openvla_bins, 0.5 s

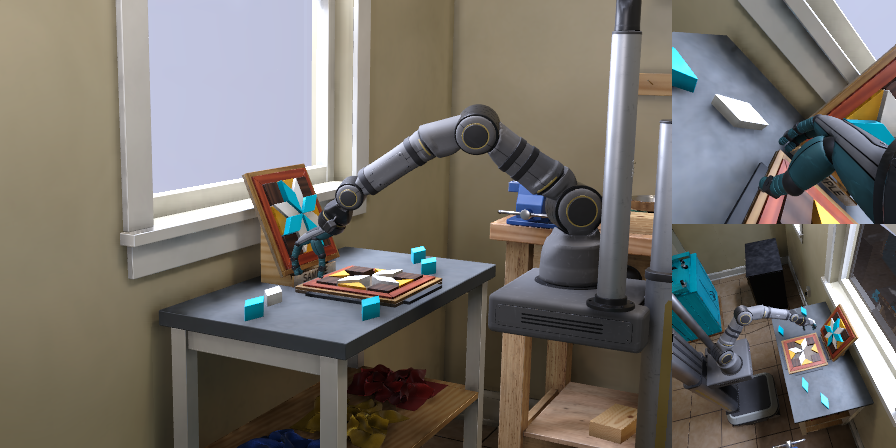R -62 109 2090, 0 99 17, -85 -9 52, 49, tips 13 9 104, 18 70 106, 3 70 106. Base. Camera 527, 1 -99 -17

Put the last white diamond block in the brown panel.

77 139 103 128 134 129 155 128 128 128 128 128 128 128 128 128 128 128 128
